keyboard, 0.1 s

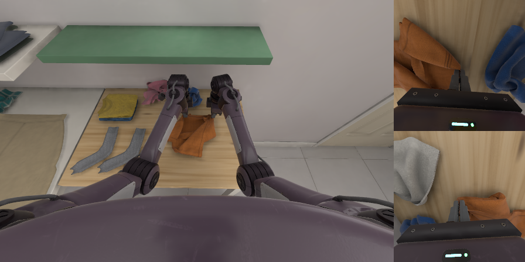R 85 590 463, -5 100 6, -2 6 -100, 3. L -59 590 466, 6 100 5, 2 -5 100, 2. Base. Head 0 58. Camera 640, 0 85 53, 100 0 0

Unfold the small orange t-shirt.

R> d1 f5 w5 k2 x3 L> f5 w5 k2 e1 j1 x2
